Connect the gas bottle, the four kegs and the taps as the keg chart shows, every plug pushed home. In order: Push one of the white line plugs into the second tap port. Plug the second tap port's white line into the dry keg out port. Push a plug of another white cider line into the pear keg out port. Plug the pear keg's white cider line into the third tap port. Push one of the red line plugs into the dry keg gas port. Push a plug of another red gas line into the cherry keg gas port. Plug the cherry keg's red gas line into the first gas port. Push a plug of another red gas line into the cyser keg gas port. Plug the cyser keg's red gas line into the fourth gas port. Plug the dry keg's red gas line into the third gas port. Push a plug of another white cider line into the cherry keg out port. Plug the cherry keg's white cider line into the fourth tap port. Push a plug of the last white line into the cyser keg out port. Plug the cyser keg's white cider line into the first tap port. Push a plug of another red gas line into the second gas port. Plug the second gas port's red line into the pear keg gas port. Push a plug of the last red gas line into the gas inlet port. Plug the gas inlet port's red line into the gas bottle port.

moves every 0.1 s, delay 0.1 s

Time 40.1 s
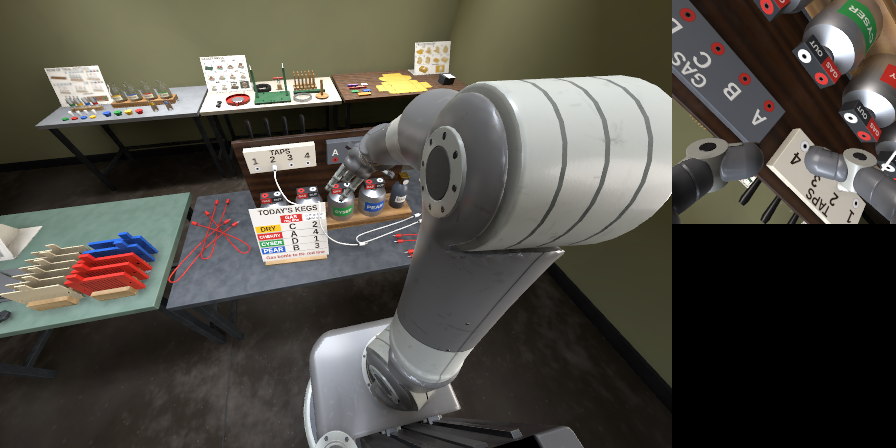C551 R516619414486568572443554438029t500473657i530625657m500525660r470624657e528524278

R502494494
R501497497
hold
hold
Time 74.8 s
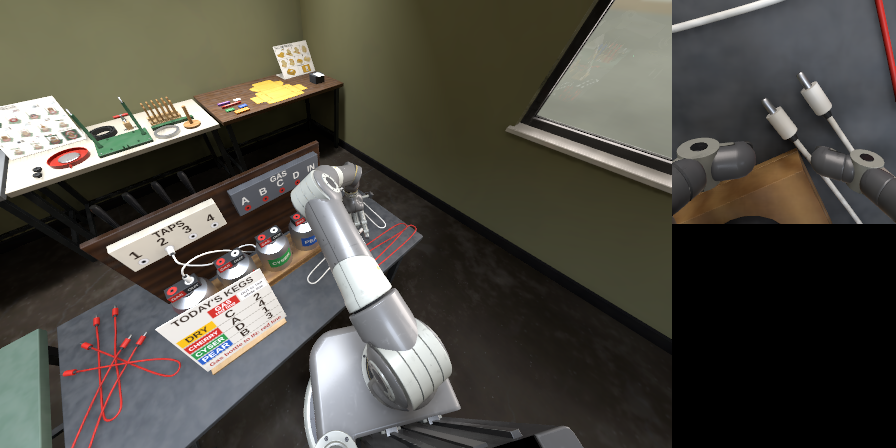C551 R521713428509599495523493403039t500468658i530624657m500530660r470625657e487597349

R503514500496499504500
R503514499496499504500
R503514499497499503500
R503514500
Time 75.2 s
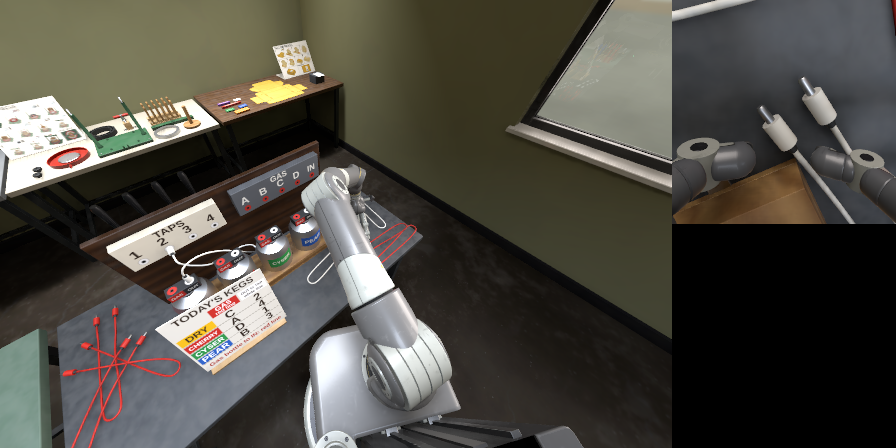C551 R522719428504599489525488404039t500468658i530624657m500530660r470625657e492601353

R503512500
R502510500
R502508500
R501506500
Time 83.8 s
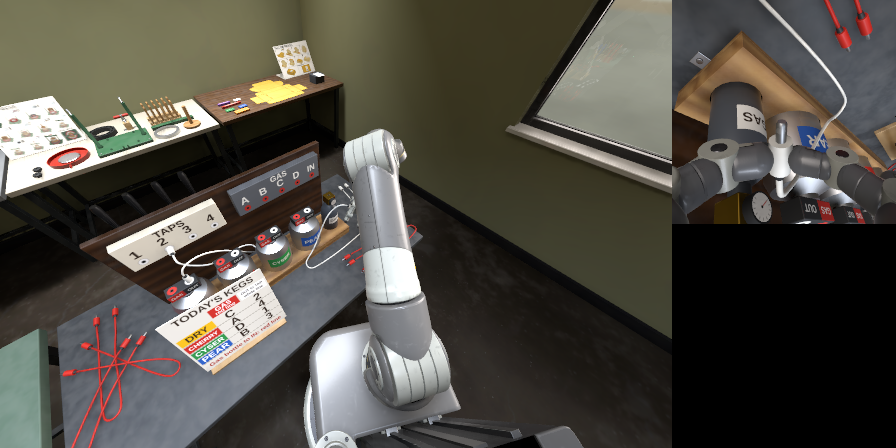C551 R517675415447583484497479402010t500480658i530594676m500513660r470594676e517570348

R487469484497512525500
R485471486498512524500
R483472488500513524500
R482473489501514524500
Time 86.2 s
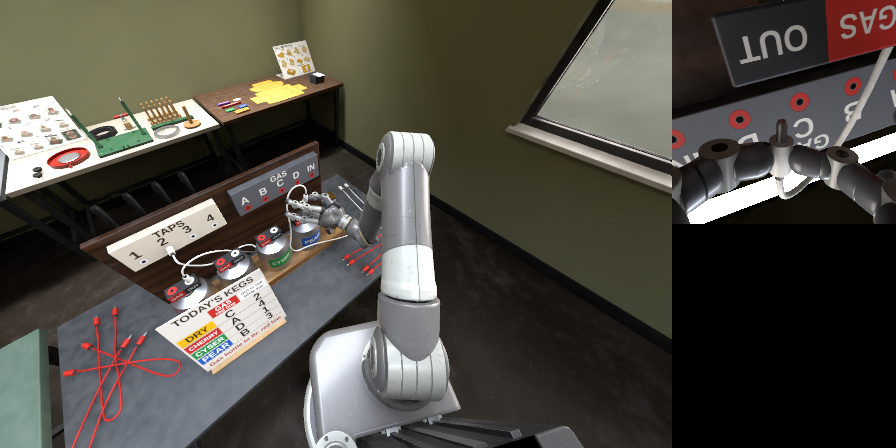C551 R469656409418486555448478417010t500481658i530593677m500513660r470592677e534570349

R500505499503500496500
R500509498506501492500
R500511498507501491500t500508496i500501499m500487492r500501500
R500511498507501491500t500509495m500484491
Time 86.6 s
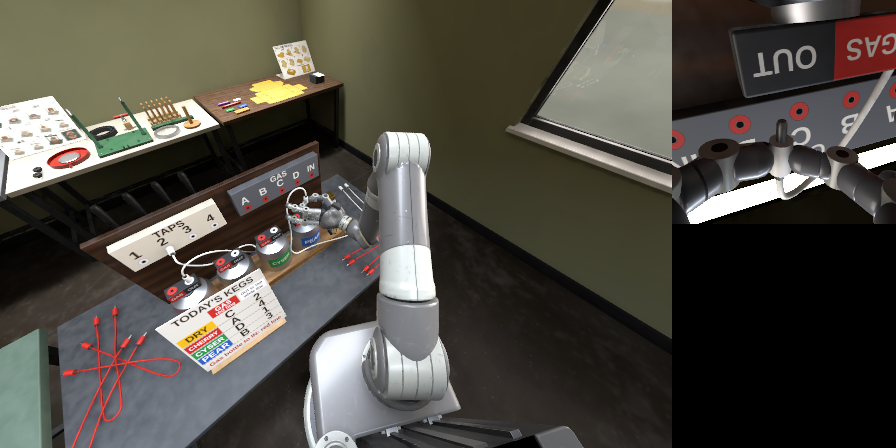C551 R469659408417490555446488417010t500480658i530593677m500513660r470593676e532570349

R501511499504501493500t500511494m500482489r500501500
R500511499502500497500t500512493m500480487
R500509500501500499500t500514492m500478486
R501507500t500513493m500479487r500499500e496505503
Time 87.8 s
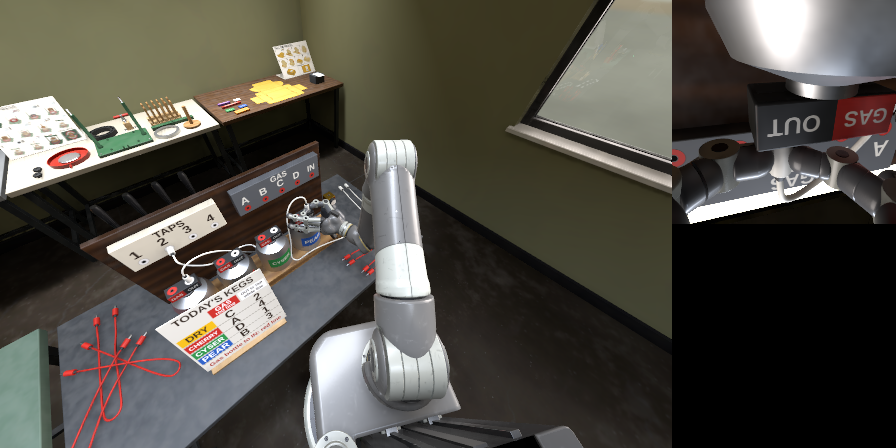C551 R469668408417493555445497417010t500481658i530594677m500513660r470593677e528576352

Rt500513493m500479487
Rt500514492m500477485
R500500500t500515491m500476484
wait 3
Rt500513493m500479487
R500501500t500506497m500491495
Rt500499500m500501500
Rt500498500m500502500
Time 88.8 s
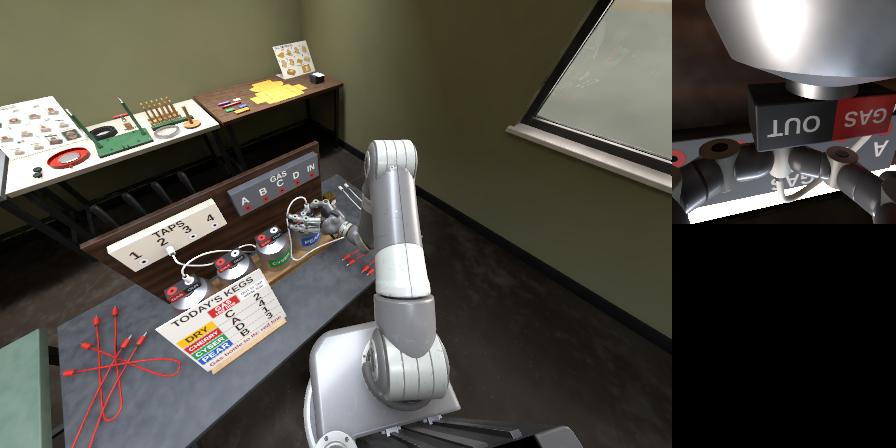C551 R469668408417493555445497417010t500481658i530594676m500513661r470594676e529576352

Rt500496500m500503500
Rt500495500m500504500
R500500500i500502499m500505500r500502499
Rt500499500i500513494r500513494
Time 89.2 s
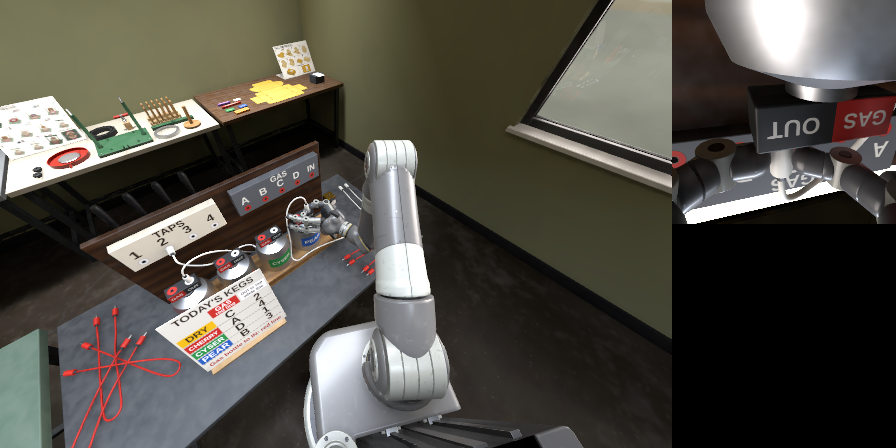C551 R469669408417494555445497417016t500478658i530594676m500516661r470594676e529576352

Rt500501500i500520489r500520489
Rr500520488
Ri500516489r500516489
R499494501t500501500i500512491r500512491
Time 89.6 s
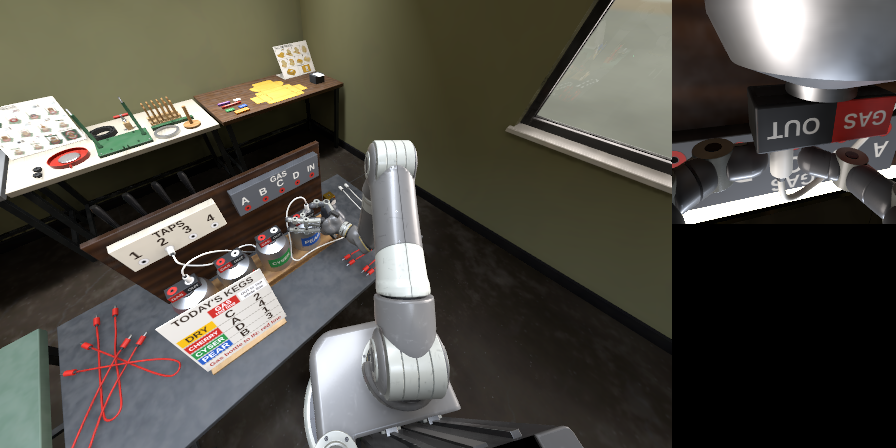C551 R469669408417493555445497417020t500477658i530611667m500520661r470612667e529576352

R497486503i500509492r500508494
R496484503i500505495r500504496
R496487502
R498493501r500502498
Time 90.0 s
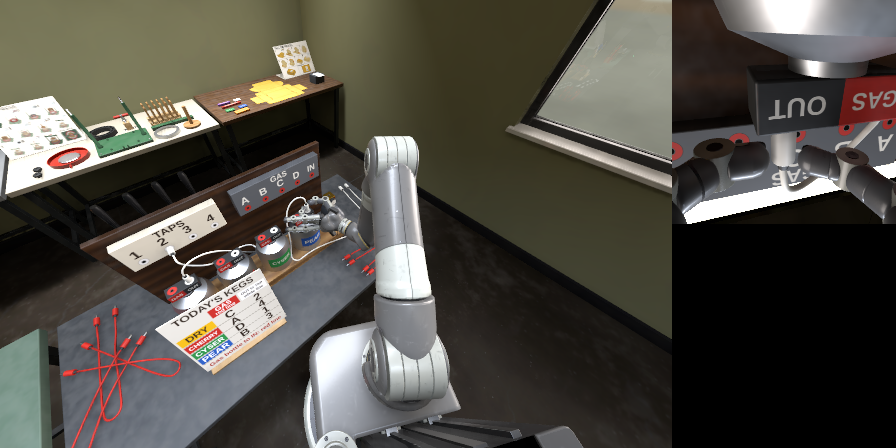C551 R468663409417493555445497417020t500477658i530623658m500520661r470622659e528571350

Rr500505496
Ri500501500r500505496
Rt500503500m500497500
Rt500505500m500494500
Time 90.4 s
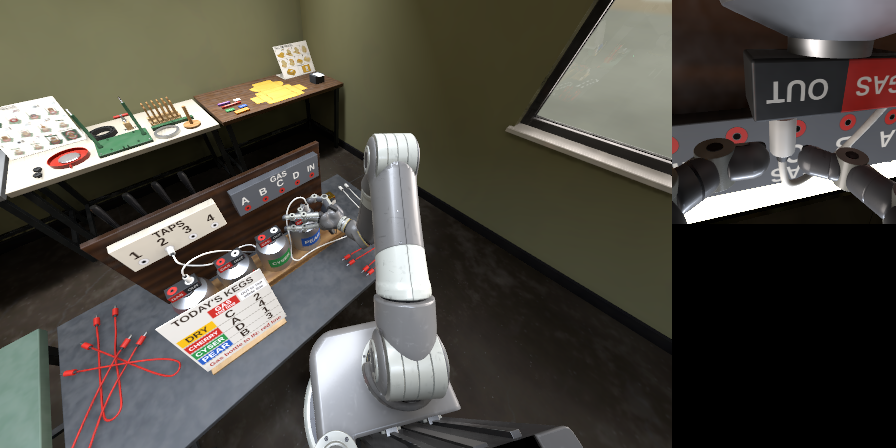C551 R468662409417494555445497417020t500477658i530625656m500520661r470624658e527570349

hold
Rt500504500m500494500
Rt500504499m500494499
Rt500499499m500497499
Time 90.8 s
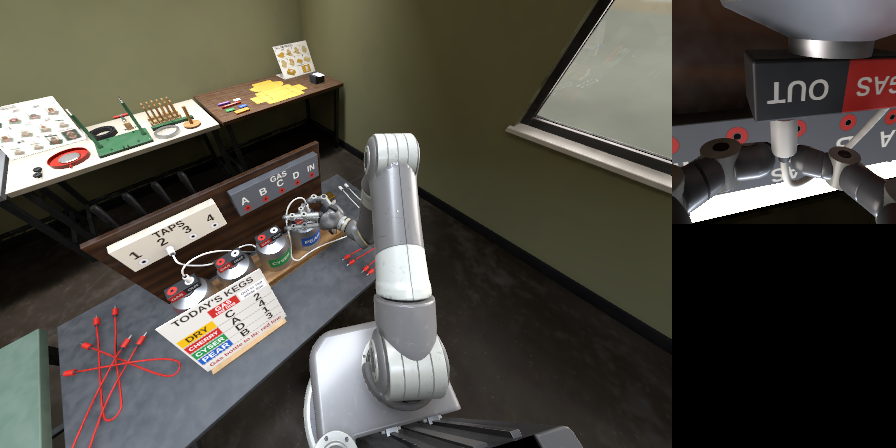C551 R468662409417493555445497417010t500482658i530625657m500515661r470623658e527570349

Rt500502498i500498501m500494496r500500499
Rt500507496i500495504m500487493r500496503
Rt500511494i500492506m500482489r500493506
R500502500t500512494i500492506m500482489r500493506
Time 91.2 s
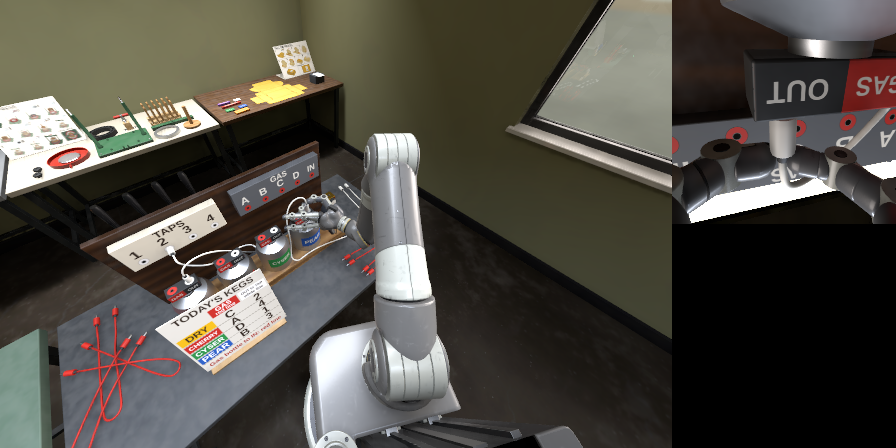C551 R468662409417493555445497417005t500483657i530621660m500510659r470618663e527570349

R499505500t500513493i500492506m500481488r500494504
R499507500t500514493i500492505m500479487r500495504
R499508500t500514492i500492505r500495503
R500510500i500492505m500479486r500494504
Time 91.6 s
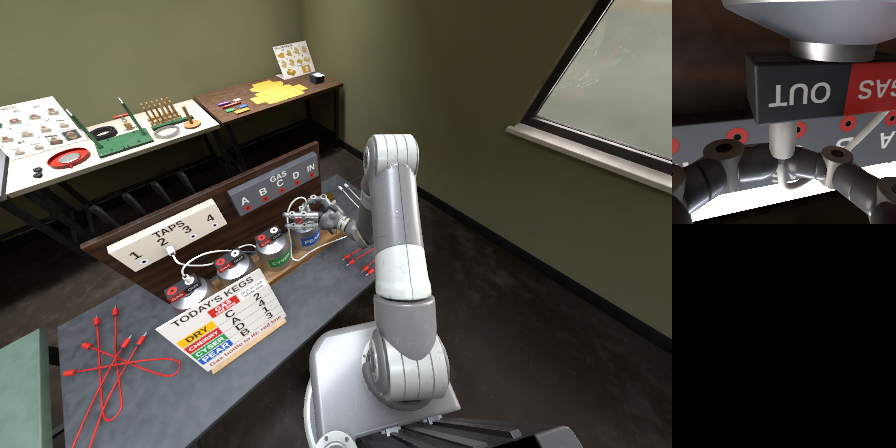C551 R467663410417493555445498417003t500484657i530613666m500510659r470611668e527571350

R500511500t500514492i500492505m500478486
R500510500i500492504r500495503
R499511500i500492504
Ri500493504
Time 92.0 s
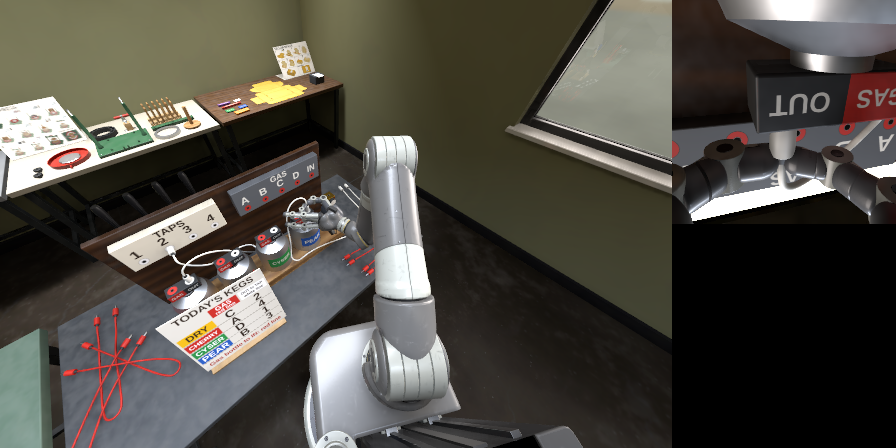C551 R467664410417493555445499416003t500484657i530602672m500510659r470604672e527573351

hold
R500508500i500496503r500498501
R500503500
R500502500
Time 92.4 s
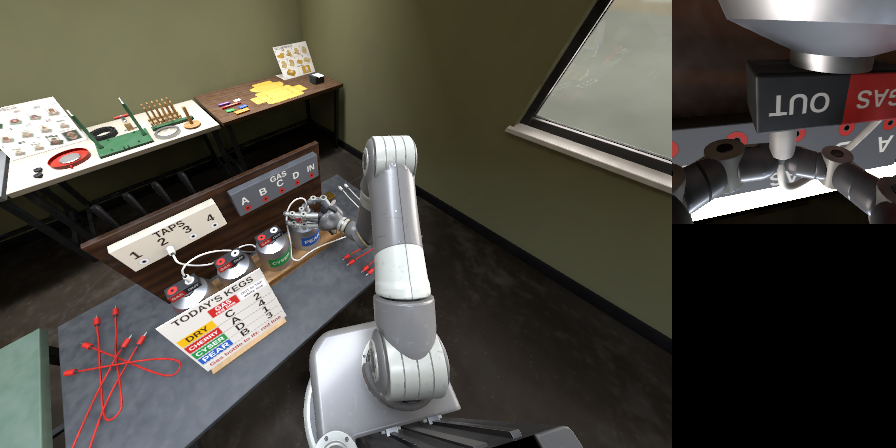C551 R467664410417494555445499416003t500484657i530597675m500510659r470603673e527572351

hold
Ri500499500r500498501
hold
hold
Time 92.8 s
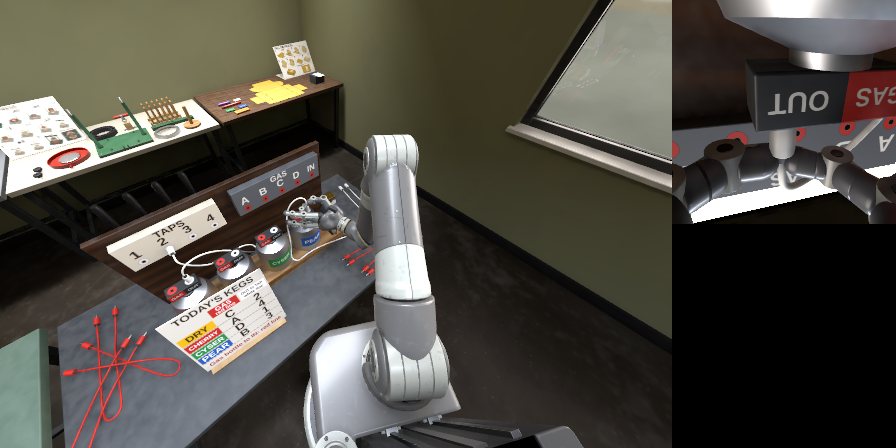C551 R467664410417494555445498417002t500484657i530594677m500510659r470601674e527572350

R500501500t500510494i500506497m500484490r500504498
R500499500500500500500t500500498i500517491m500499497r500513492
R500498500t500491501i500527483m500512500r500515490
Rt500489502i500523484m500515501r500520485
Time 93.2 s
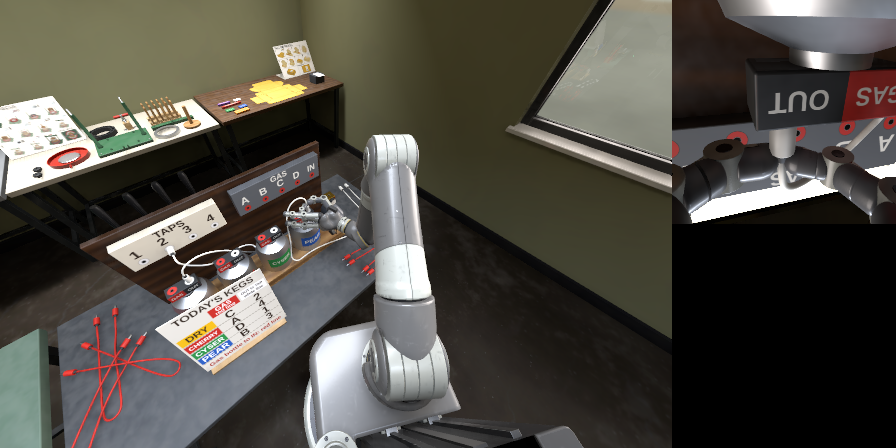C551 R468663409417494555445498417005t500483657i530605672m500511659r470607670e527571350

R500498500t500488503i500515489m500516502r500512490
R500498500t500498500i500507494m500503501r500510492
R503500497t500497499m500503500
R508504494t500499499
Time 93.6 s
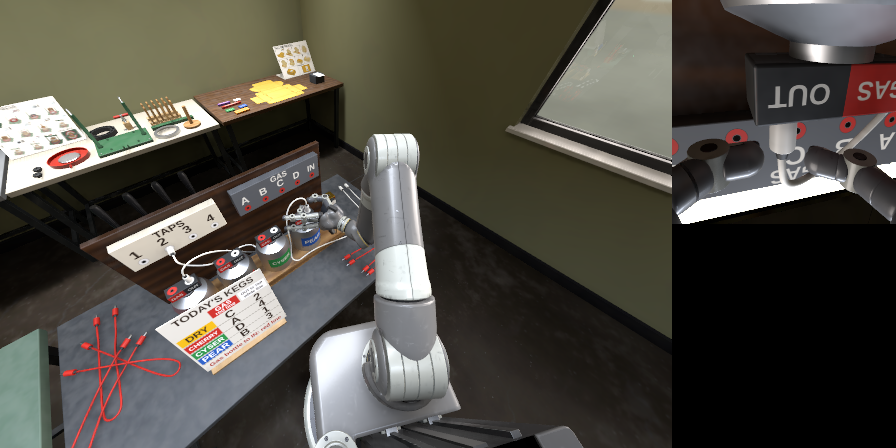C551 R468663409417494555445498416027t500474658i530624658m500524660r470624658e527571349

R514505492m500502500
R518503490
R521501486
R524501484
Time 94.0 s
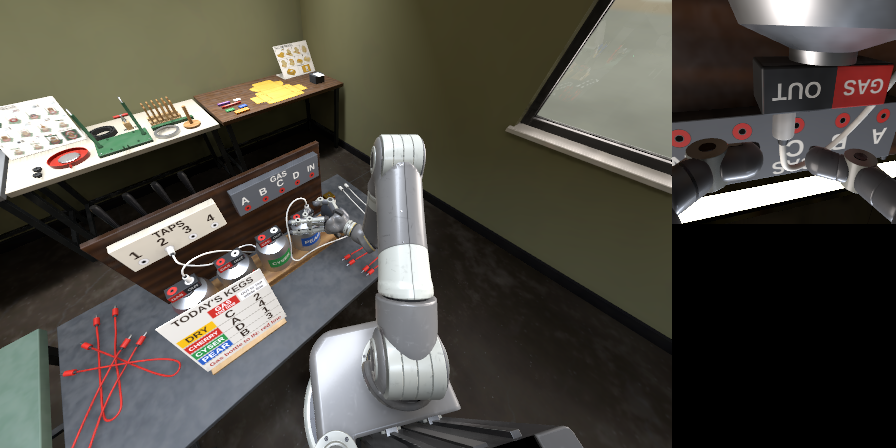C551 R474664405417494555445498417030t500473658i530625657m500525660r470625657e531571350

R531502480
R539503476
R546502473497499500500e524498496
R550501472494499500500
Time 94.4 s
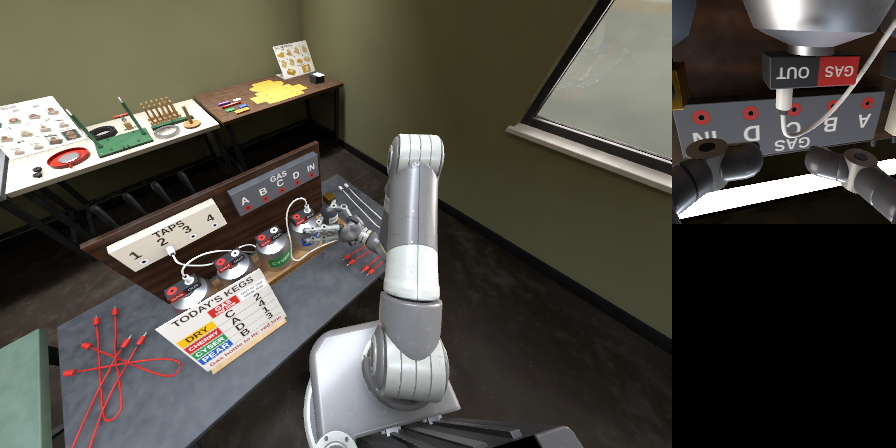C551 R489665395417494555445497417030t500473658i530625657m500525660r470625657e540571349

R552497475489499499500
R555493481483498499500
R553487492476499499500
R549483503470501498500
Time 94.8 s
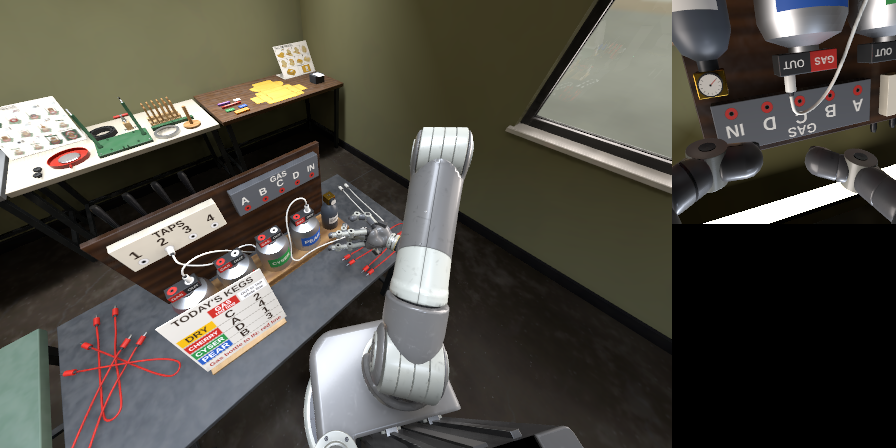C551 R512663385416507554446480419030t500473658i530625657m500526660r470625657e549564343

R539481511468503498500e484462469
R530481516467505497500
R524484517467508496500
R520487515468510496500
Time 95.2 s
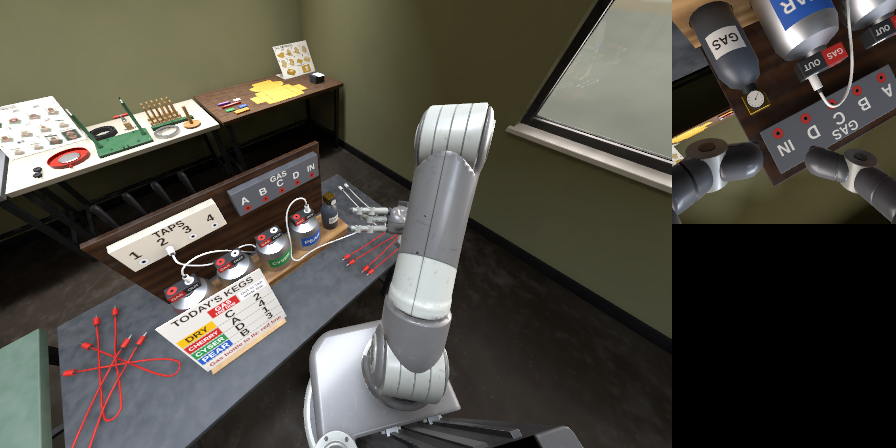C551 R530655390421538548439443445030t500473658i530625657m500526660r470625657e542545326

R517492512469512495500
R514496512470513494500
R511499512471514493500
R509503513472516492500
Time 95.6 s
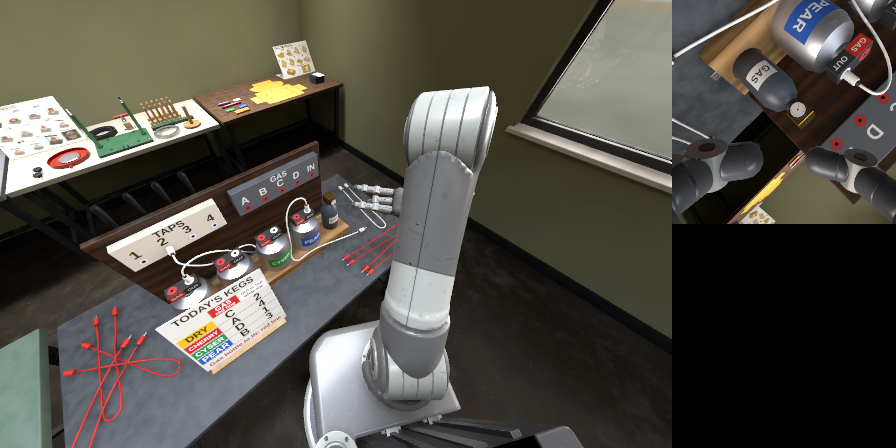C551 R536654395431560540429431483030t500473658i530625657m500526660r470625657e537540321

R506508514473517491500e475501502
R503513516474518490500
R501518520475518489500
R499523523477518489500
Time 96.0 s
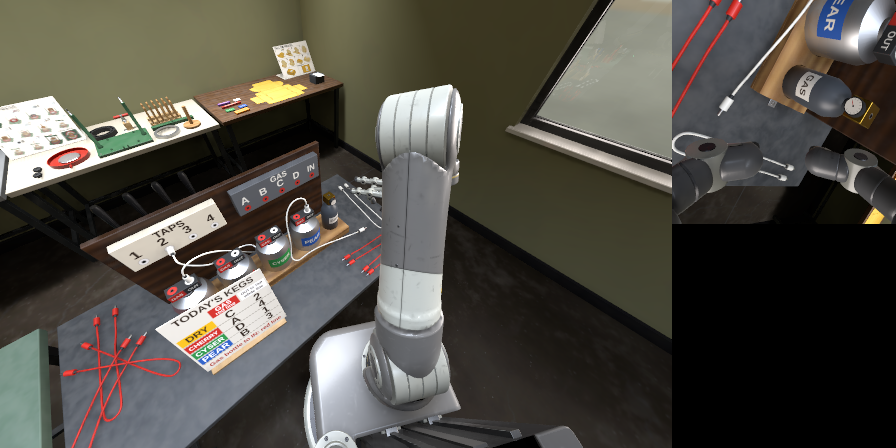C551 R540659401449582527423443529030t500473658i530625657m500526660r470625657e527540321

R496530527479519488500
R494538530480519487500
R491545531482518487500
R490551529485517487500
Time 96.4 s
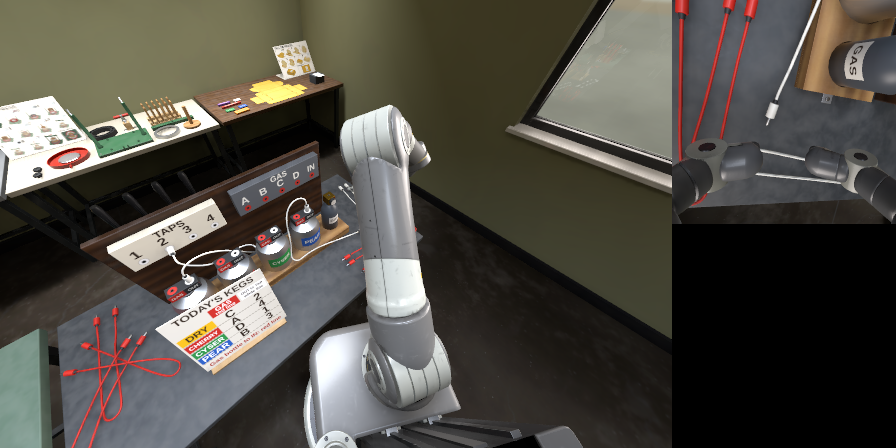C551 R539673413470595509430472565030t500473658i530625657m500526660r470625657e515553334

R490555524489515488500
R489557519492512490500
R490556512494507492500
R491554506496503494500
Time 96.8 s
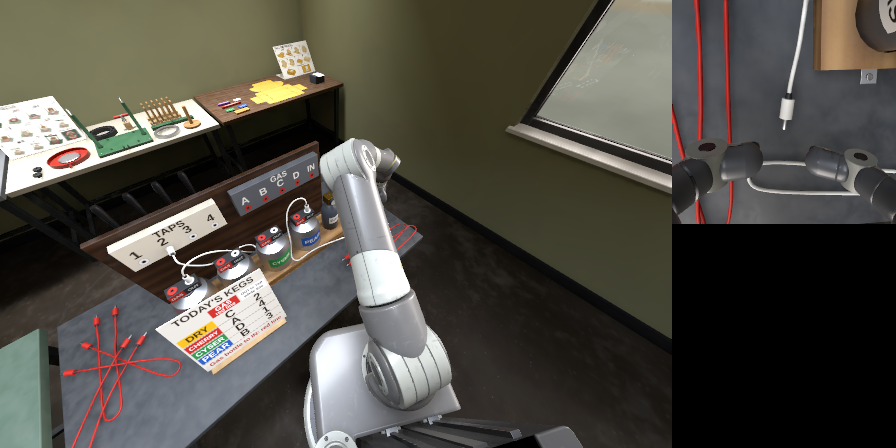C551 R535697422487599496443495582030t500473658i530625657m500526660r470625657e506575348

R493544502499501496500
R495531499
R497517498
hold
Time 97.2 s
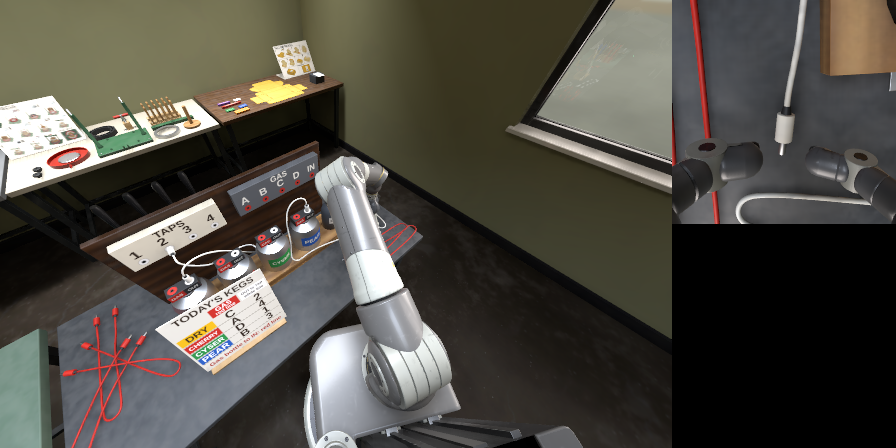C551 R533713423492599494444501583030t500473658i530625657m500526660r470625657e502590353

hold
hold
R499506499501501498500m500499500
R498513499502503497500
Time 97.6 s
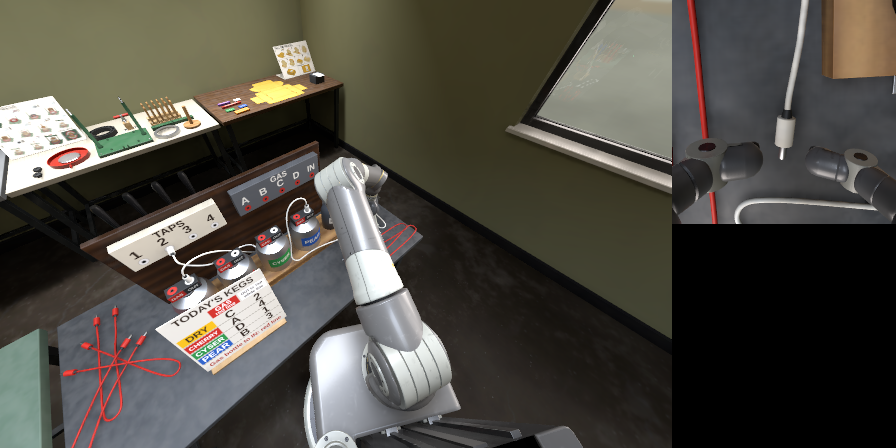C551 R533714423492600495444500583030t500473658i530625657m500526660r470625657e501590353

R497515499502503496500t500501500
R497514499503503496500t500501500
R497514498502502497500
R497514499501501498500
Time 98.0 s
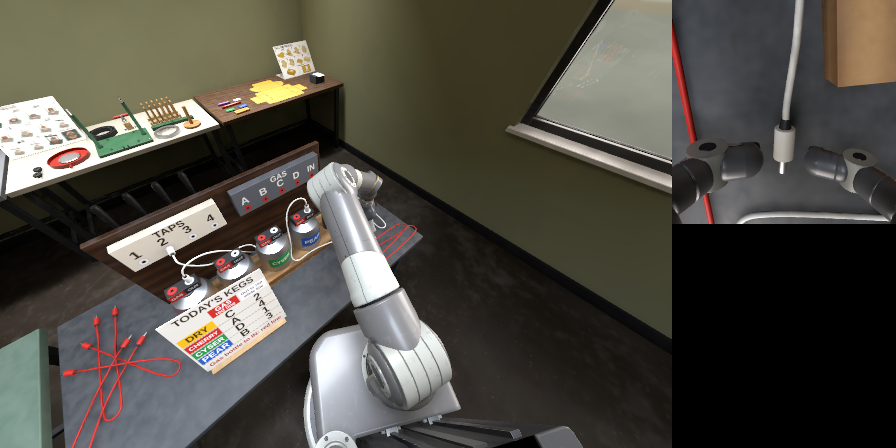C551 R531721423497600498448500585028t500473658i530625657m500525660r470625657e497594353

R499513500
R500511499
R500508500
R500505501
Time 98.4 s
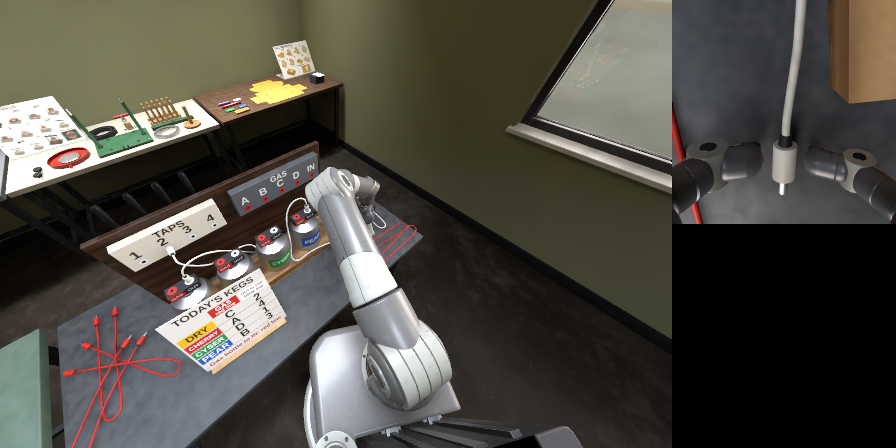C551 R531726422499600498448501586028t500473658i530625657m500525660r470625657e495597353

R500503500
hold
hold
Rt500504500m500496500
hold
